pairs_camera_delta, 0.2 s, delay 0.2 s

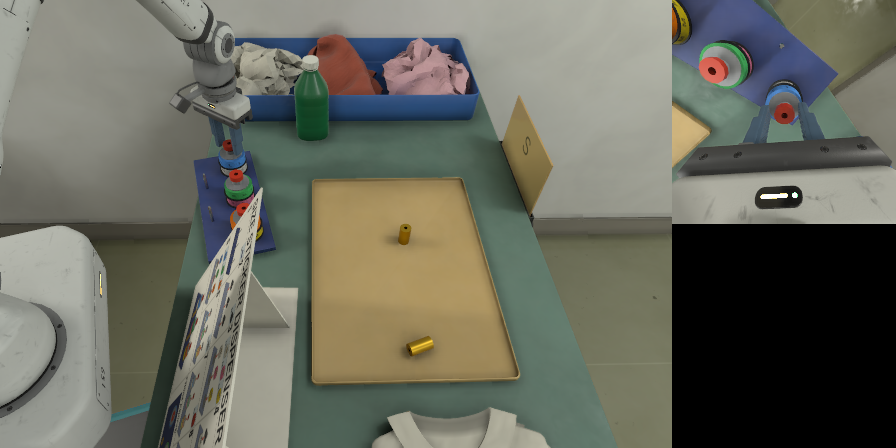R -220 -164 1000, -1 67 75, -83 -42 36, 37. Base. Camera 720, 1 -66 -75

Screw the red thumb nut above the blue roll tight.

position x=+0 y=+0 z=+0 rotation rx=+0.1 ry=+0.0 rz=+0.1 grip=-17 | base forward=+0 left=+0 turn_left=+0.0
